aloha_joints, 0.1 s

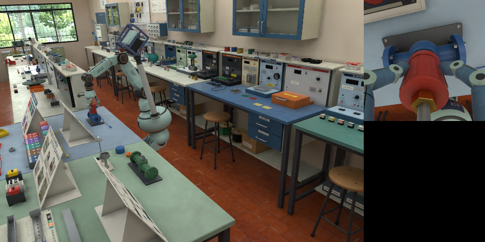R joints -31 11 94 -6 66 143, 399 234 991, 0 0 -100, -34 -94 0, 48, tips 0 -32 146, 27 16 146, -28 16 146. Torso joints 168. Base. Camera 17 2607 1723, -14 -92 -37, -98 17 -5
[-0.544, 0.189, 1.643, -0.105, 1.147, 2.497, 0.34, 0.000, -0.032, 0.146, 0.027, 0.016, 0.146, -0.028, 0.016, 0.146, 0.168, 0.000, 0.000, 0.000]

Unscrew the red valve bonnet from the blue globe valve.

[-0.547, 0.188, 1.643, -0.107, 1.151, 2.021, 0.23, 0.000, -0.012, 0.138, 0.003, 0.001, 0.134, -0.003, 0.001, 0.134, 0.168, 0.000, 0.000, 0.000]
